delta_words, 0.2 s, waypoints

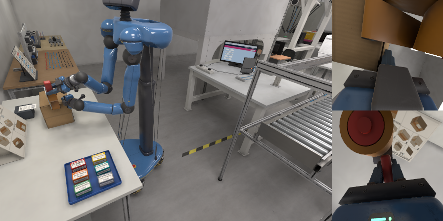R -707 525 994, -90 37 -24, 42 60 -67, 26. L -725 666 1152, -79 14 59, -11 -99 9, 0. Base. Camera 870, 3 53 85, 100 -6 0

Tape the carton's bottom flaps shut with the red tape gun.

R left 7 up 42 away 8 tipnear 4 tipright 2 close 26 L down 6 tipright 1 B500500500
